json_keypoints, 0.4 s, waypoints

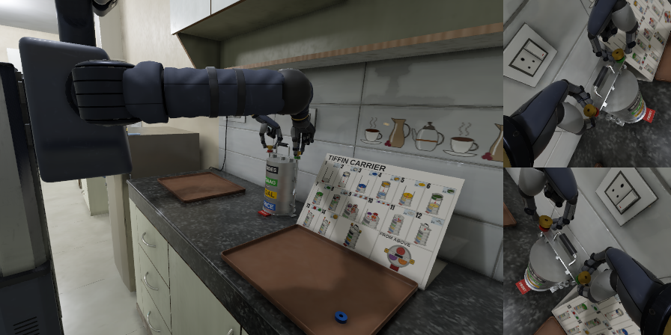R 702 -110 269, -1 -1 -100, 91 41 -1, 27, tips 16 26 124, 24 68 125, 7 68 125, -10 42 59, -22 42 54. L 706 48 270, 0 0 -100, -81 59 0, 25, tips 16 -27 124, 25 -67 125, 6 -67 125, -10 -43 56, -22 -41 51. Base. Camera -26 -743 426, 61 76 -23, 78 -62 4
{"right": {"points": [703.5, -109.3, 389.0, 680.8, -120.2, 269.4, 724.0, -100.7, 268.8], "thumb": [15.9, 25.6, 124.2], "index": [24.0, 67.8, 125.0], "middle": [6.6, 68.2, 125.3], "ring": [-9.9, 41.9, 58.6], "little": [-22.1, 41.7, 53.8]}, "left": {"points": [705.5, 48.5, 389.6, 687.3, 61.6, 269.5, 723.8, 35.0, 269.6], "thumb": [15.8, -26.9, 124.2], "index": [24.6, -66.9, 125.2], "middle": [6.4, -67.2, 125.1], "ring": [-10.0, -43.1, 55.7], "little": [-21.7, -41.5, 50.7]}, "base": [0.0, 0.0, 0.000]}

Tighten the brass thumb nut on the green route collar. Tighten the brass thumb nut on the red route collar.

{"right": {"points": [703.9, -109.2, 389.7, 689.9, -128.0, 269.7, 717.0, -89.8, 269.7], "thumb": [15.8, 25.5, 124.2], "index": [24.0, 67.3, 124.9], "middle": [6.5, 67.5, 125.3], "ring": [-9.9, 42.0, 62.2], "little": [-22.1, 40.7, 54.8]}, "left": {"points": [704.6, 47.6, 389.9, 681.8, 45.6, 269.9, 727.4, 49.3, 269.9], "thumb": [15.8, -26.0, 124.2], "index": [24.5, -66.7, 125.1], "middle": [6.4, -66.9, 124.9], "ring": [-10.0, -42.1, 57.8], "little": [-21.7, -40.4, 51.7]}}
